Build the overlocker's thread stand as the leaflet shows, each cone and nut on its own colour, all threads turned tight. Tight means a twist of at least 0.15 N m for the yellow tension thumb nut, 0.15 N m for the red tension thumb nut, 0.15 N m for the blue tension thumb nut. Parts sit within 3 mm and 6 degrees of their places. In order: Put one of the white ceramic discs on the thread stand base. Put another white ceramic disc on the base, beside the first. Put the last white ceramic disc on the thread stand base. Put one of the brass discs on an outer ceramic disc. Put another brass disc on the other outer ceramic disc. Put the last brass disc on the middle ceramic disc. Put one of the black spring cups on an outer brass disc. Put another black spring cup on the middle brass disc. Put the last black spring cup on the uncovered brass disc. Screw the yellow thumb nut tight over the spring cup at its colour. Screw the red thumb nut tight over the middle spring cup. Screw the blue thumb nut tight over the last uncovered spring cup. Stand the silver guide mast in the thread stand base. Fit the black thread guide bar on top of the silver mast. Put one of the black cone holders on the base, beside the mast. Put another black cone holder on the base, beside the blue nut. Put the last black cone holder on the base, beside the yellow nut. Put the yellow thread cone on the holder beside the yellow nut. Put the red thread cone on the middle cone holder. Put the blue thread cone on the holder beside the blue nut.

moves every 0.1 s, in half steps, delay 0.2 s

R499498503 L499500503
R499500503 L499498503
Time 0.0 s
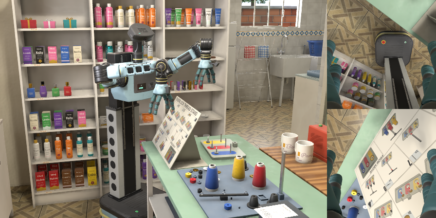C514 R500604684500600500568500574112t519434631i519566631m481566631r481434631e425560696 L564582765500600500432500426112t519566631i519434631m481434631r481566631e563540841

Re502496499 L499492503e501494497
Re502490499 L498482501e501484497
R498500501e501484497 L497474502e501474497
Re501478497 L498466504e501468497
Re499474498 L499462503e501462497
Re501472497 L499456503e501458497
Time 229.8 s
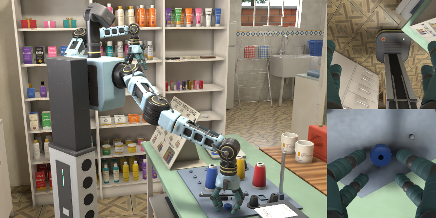C514 R559658537500600500592500462037t518474631i519526631m481527631r481473631e495576571 L461561769500600500577500436112t519566631i519434631m481434631r481566631e385518765

Rt500503500i500496500m500495499r500505499
Rt500503500m500496500r500504500
Rt500505500i500496500m500495500r500505500
Rt500505500m500496500r500504500
Rt500505500m500496500r500504500
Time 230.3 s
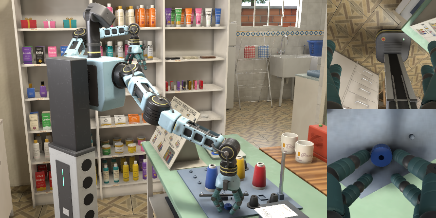C514 R559659537500600500592500462027t518478631i519522631m481521631r481479631e496576571 L461561769500600500577500436112t519566631i519434631m481434631r481566631e385518765

Rt500502499i500496499m500497499r500503499
Rt500505498i500491497m500493497r500507497
Rt500506497i500490496m500493497r500507497
Rt500507498i500488497m500492498r500507498
Ri500489497m500495499
hold
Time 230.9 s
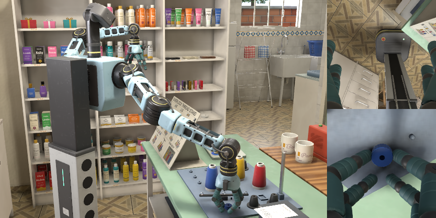C514 R559659537500600500592500462022t518482631i519520631m481512629r481488629e496576571 L461561769500600500577500436112t519566631i519434631m481434631r481566631e385518765

Rm500499500
hold
R497490499
R497476499
R496452500
R496424500
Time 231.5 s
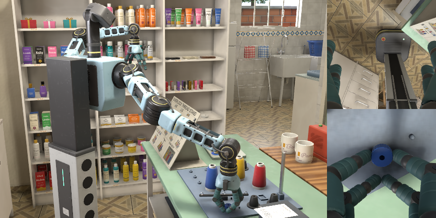C514 R559658537500600500592500462022t518482631i519520631m481508628r481492628e495576571 L461561769500600500577500436112t519566631i519434631m481434631r481566631e385518765

R497400506
R497384515
R500386537500488500500
R501400566500468500500
R504428595501448502500
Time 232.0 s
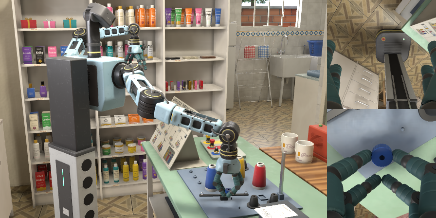C514 R559641539501600500592499462022t518482631i519520631m481508628r481492628e489568566 L460561769500600500577500436112t519566631i519434631m481434631r481566631e385518765

R506460614501432502500
R505488624501422502500
R507504628503416501500
R506510626503412501500e516504504
R505512624503410501500e525504507
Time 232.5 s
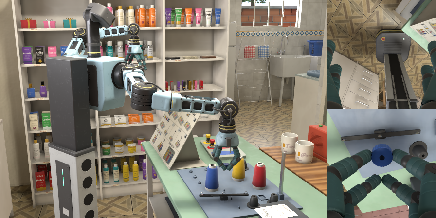C514 R560626559500600499600500501022t518482631i519520631m481508628r481492628e484562564 L460561769500600500577500436112t519566631i519434631m481434631r481566631e385518765

R505512620503408501500e531506510
R504512615503408501500
R505512613503408501500
R504512611500408500500
R503512609500408500500e550494519
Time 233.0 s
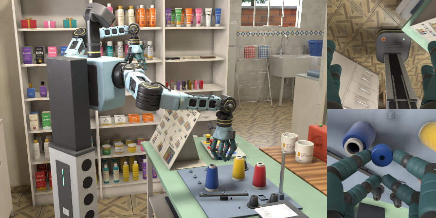C514 R563629587500600500575500566022t518482631i519520631m481508628r481492628e490562566 L461561769500600500577500436112t519566631i519434631m481434631r481566631e385518765

R504510606502410499500e553500525
R505510605502410499500e559500530
R503510605502410499500e562496536
R504512606500410500500
R504510606500410500500
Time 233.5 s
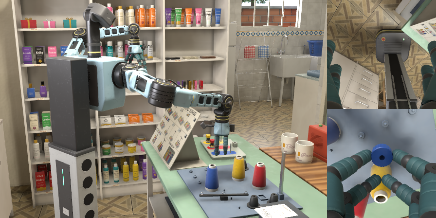C514 R564632612500600500512500599022t518482631i519520631m481508628r481492628e502561570 L461561769500600500577500436112t519566631i519434631m481434631r481566631e385518765

R503510609500410500500
R504510611503410501500
R504510615503412501500
R504512618502412499500
R504512623502412499500
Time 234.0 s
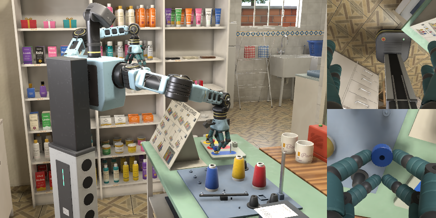C514 R566635637500600499443501582022t518482631i519520631m481508628r481492628e518558582 L461561769500600500577500436112t519566631i519434631m481434631r481566631e385518765

R506512626502414499500
R506514626502420499500
R507516623501428497500e545494615
R504518606501442497500e533498606
R502520575502462499500e520500579
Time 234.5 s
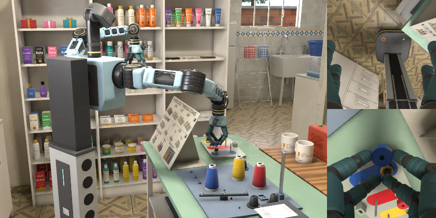C514 R568639662499600500406500533022t518482631i519520631m481508628r481492628e533556603 L461561769500600500577500436112t519566631i519434631m481434631r481566631e385518765

R500518544502480499500
hold
hold
hold
hold
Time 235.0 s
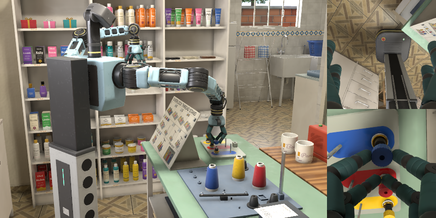C514 R569644681500600500400500498022t518482631i519520631m481508628r481492628e537556619 L461561769500600500577500436112t519566631i519434631m481434631r481566631e385518765

hold
R500500500
R502502499
R502504499
R499508498
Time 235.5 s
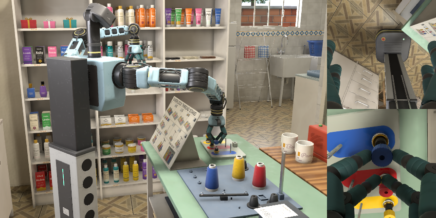C514 R569644681500600500400500498022t518482631i519520631m481508628r481492628e537556619 L460561769500600500577500436112t519566631i519434631m481434631r481566631e385518765

R499510498
R499510498
R497510499
R497510499
R497510499
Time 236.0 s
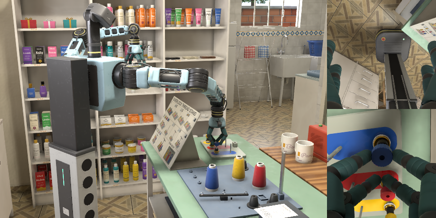C514 R570646681500600500400500498022t518482631i519520631m481508628r481492628e538556620 L460561769500600500577500436112t519566631i519434631m481434631r481566631e385518765

R497512499
R497510499
hold
R497498499
hold
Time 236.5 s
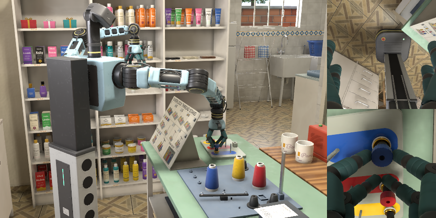C514 R570649681500600500400500498022t518482631i519520631m481508628r481492628e538557621 L460561769500600500577500436112t519566631i519434631m481434631r481566631e385518765

hold
hold
hold
hold
R502498499502524499500
R506498499502552499500
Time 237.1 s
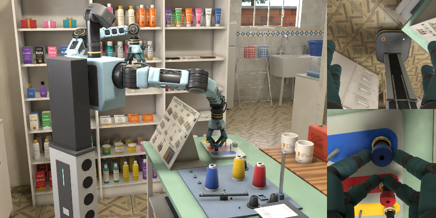C514 R570648681500600500400500498022t518482631i519520631m481508628r481492628e538557621 L460561769500600500577500436112t519566631i519434631m481434631r481566631e385518765

R511500496500588500500
R517500493500614500500
R516500488500630500500e500498504
R514498485500634500500e500498500
R510500481500636500500e500498496
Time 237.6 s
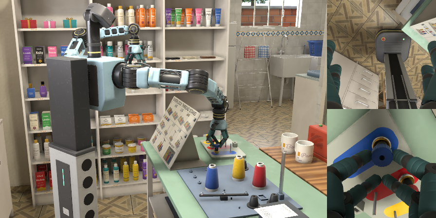C514 R572648681500600500410500544022t518482631i519520631m481508628r481492628e538558621 L460561769500600500577500436112t519566631i519434631m481434631r481566631e385518765

R507500480500636500500e499498494
R501500478500636500500e498496489
R497500479502636499500e497496483
R492500479500636500500e497498483
R488500479500636500500e497498483
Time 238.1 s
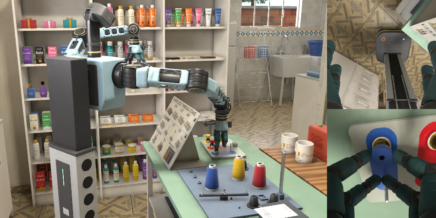C514 R574649676500600500507500600022t518482631i519520631m481508628r481492628e537557620 L460561769500600500577500436112t519566631i519434631m481434631r481566631e385518765

R484500484500636500500e497496483
R480500486500636500500e496496486
R479500491500636500500
R476500495500638500500
R477500500500638500500
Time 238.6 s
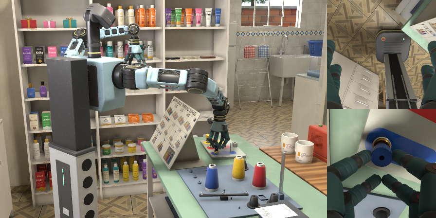C514 R572649672500600500591499541022t518481631i519520631m481508628r481492628e537556615 L460561769500600500577500436112t519566631i519434631m481434631r481566631e385518765

R477500504501636502500
R480500509501636502500e502496503
R482500513500636500500e504494514
R484500516500636500500e504494514
R488500519500632500500
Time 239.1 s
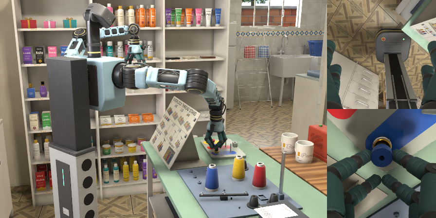C514 R567649673500600500579500438022t518481631i519520631m481508628r481492628e536557613 L460561769500600500577500436112t519566631i519434631m481434631r481566631e385518765

R493500516500612500500
R495500512500586500500
R498500508500552500500
hold
hold
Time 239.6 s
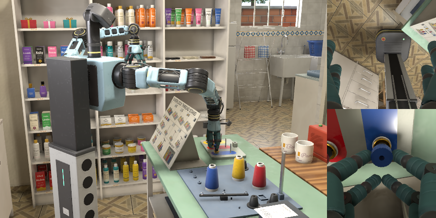C514 R565649677500600500503500400022t518481631i519520631m481508628r481492628e537556615 L460561769500600500577500436112t519566631i519434631m481434631r481566631e385518765

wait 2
Rt500503499i500494498
Rt500499500i500499500
Rt500498500i500502500m500502500r500498500
Rt500496500i500504500m500505500r500495500
Rt500494500i500507500m500512501r500489501
R497498499t500496500m500513502r500488502
Ri500501500m500511502r500490502
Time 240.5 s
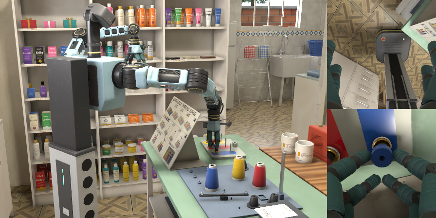C514 R565649677500600500497500400027t518479631i519522631m481509628r481490628e537556616 L460561769500600500577500436112t519566631i519434631m481434631r481566631e385518765

Rm500507502r500493502
R498498497500488500500
R498498492500466500500r500497501
R497498488500434500500i500499500
R500498484500402500500m500501500e499498494
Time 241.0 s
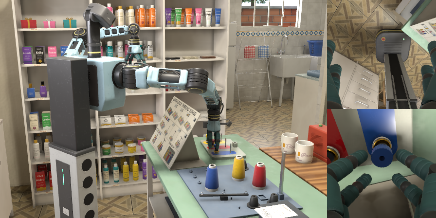C514 R565649677500600500499500400034t518475631i519525631m481523631r481477631e537556616 L460561769500600500577500436112t519566631i519434631m481434631r481566631e385518765

R505498481500380500500e499498494
R510498481500372500500e500498496
R512498484500370500500e499498494
R515498489500368500500
R518498494500368500500
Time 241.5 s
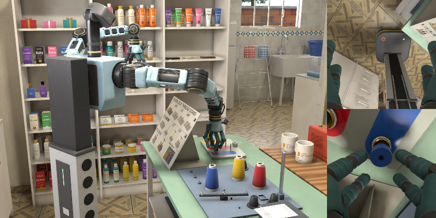C514 R566649673500600500567500426033t518475631i519525631m481524631r481476631e536556613 L460561769500600500577500436112t519566631i519434631m481434631r481566631e385518765

R520498498500368500500
R519498501499368498500e503500512
R519498505501368497500e505498520
R515498510500368500500
R512498514500370500500
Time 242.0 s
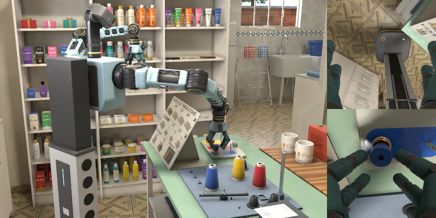C514 R571649672500600500598500521033t518475631i519525631m481524631r481476631e536557614 L461561769500600500577500436112t519566631i519434631m481434631r481566631e385518765

R509498516499370498500
R507498517499368498500
R502498520500368500500e503504521
R498498520500368500500e504500523
R493498520500368500500e503498521
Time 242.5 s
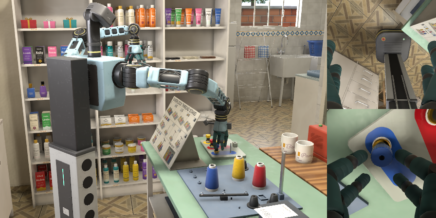C514 R574649675500600500531500595033t518475631i519525631m481524631r481476631e537558618 L461561769500600500577500436112t519566631i519434631m481434631r481566631e385518765

R489496520502368499500e503500517
R487498517499370498500e502502515
R482498513499370498500e502500511
R478498510500368500500
R476498507500368500500
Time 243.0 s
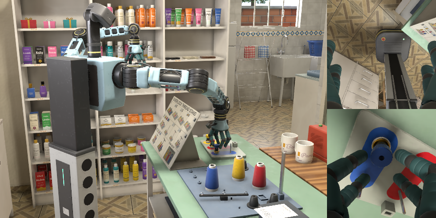C514 R573649679500600500433500574033t518475631i519525631m481524631r481476631e538557621 L461561769500600500577500436112t519566631i519434631m481434631r481566631e385518765

R478498501500368500500
R477498497500370500500
R481498495500382500500t500505500i500495500m500495500r500505500e500498496
R483498494500404500500
R488498495500434500500t500505500i500495500m500495500r500505500
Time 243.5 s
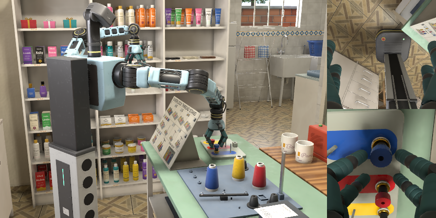C514 R569649681500600500402500479033t518475631i519525631m481524631r481476631e537558620 L460561769500600500577500436112t519566631i519434631m481434631r481566631e385518765

Rt500505500i500495500m500495500r500505500
Rt500502499i500497499m500498499r500503499
Rt500505498i500492497m500494498r500507498
R497498499502500499500t500506497i500490496m500492497r500508497
hold
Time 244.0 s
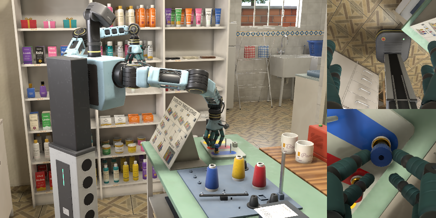C514 R567649680500600500423500436024t518480632i519520631m481518631r481482631e537557619 L461561769500600500577500436112t519566631i519434631m481434631r481566631e385517765

Rt500507498i500490497r500505498
hold
Rr500501500
hold
R497496499
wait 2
R501496502500524500500
R504494502500552500500
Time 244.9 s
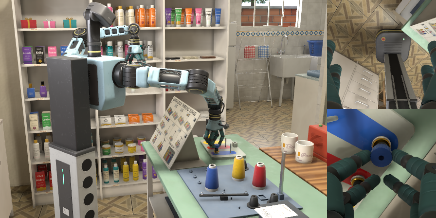C514 R567649680500600501423500436022t518481631i519519631m481510628r481491628e537558619 L461561769500600500577500436112t519566631i519434631m481434631r481566631e384517765

R510494506500590500500
R515496505500616500500e504498519
R517496502500632500500e504496519
R519494496500636500500
R518494492498638501500
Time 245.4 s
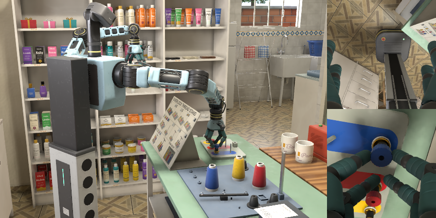C514 R569649681500600501402500480022t518481631i519519631m481510628r481491628e537558620 L461561769500600500577500436112t519566631i519434631m481434631r481566631e384518765

R516496488498638501500
R512496484500640500500e501498502
R510496481499640498500e500494500
R506496478500638500500
R500496477500638500500
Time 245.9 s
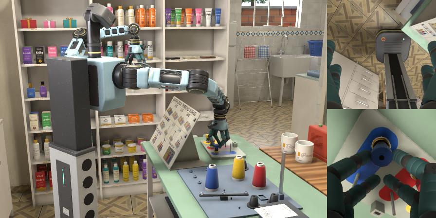C514 R573649679500600500437500578022t518481631i519520631m481510628r481491628e538558621 L461561769500600500577500436112t519566631i519434631m481434631r481566631e385518765

R496496477500638500500
R491496477500638500500
R486496480500638500500e498494485
R483496482501638502500e498492485
R480496486501638502500e497494488
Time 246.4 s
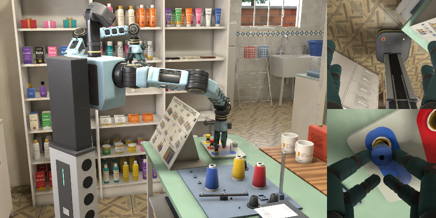C514 R574649675500600500531500595022t518481631i519520631m481510628r481491628e537558617 L461561769500600500577500436112t519566631i519434631m481434631r481566631e384517765

R478496490501640502500e497496488
R476496495500640500500
R475496501500638500500
R475496505500638500500
R477496509501638502500e501496502
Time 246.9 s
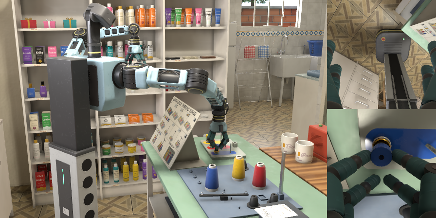C514 R570649672500600500600500505022t518481631i519519631m481510628r481491628e536556613 L461561769500600500577500436112t519566631i519434631m481434631r481566631e385518765

R480496514502640499500e502494508
R484496516500634500500
R487496514500614500500
R493496511500588500500
R494496506502552499500
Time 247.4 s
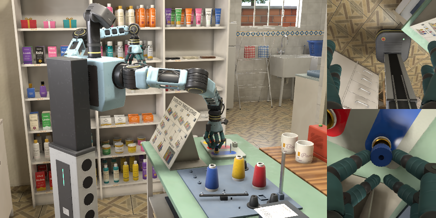C514 R566649674500600500550500414022t518481631i519519631m481510628r481491628e536556614 L461561769500600500577500436112t519566631i519434631m481434631r481566631e385518765

R497496502
hold
hold
Rt500505499i500492498
Rt500502500i500497499
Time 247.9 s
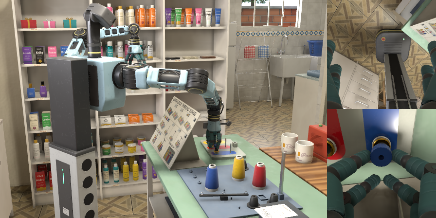C514 R565649676500600500512500401022t518481631i519519631m481510628r481491628e536556615 L461561769500600500577500436112t519566631i519434631m481434631r481566631e385518765

Rt500499500i500501500m500501500r500499500
Rt500497500i500503500m500503500r500497500
Rt500495500i500505500m500506501r500494501
hold
Rt500499500m500507502r500492502
Ri500501500m500508502r500491502
Rm500507502
Rm500506501r500494501
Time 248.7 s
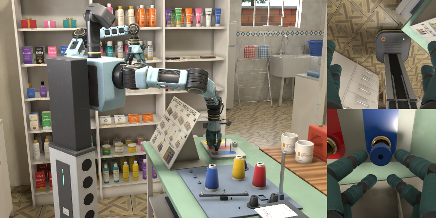C514 R565649676500600501512500401033t518475631i519524631m481516629r481485629e536556614 L460561769500600500577500436112t519566631i519434631m481434631r481566631e385518765

R497498499500496500500
R498498497500476500500
R499498491500450500500
R504498486500414500500e499496494
R506498483499384498500r500499500e499494494
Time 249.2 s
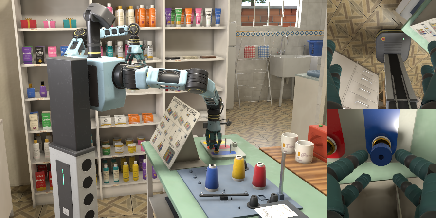C514 R565649676500600500517500402032t518476631i519525631m481524631r481477631e536556614 L460561769500600500577500436112t519566631i519434631m481434631r481566631e385518765

R512498484499368498500
R515498487499362498500
R517498490500362500500
R518498494500362500500
R520498498500362500500e505500516
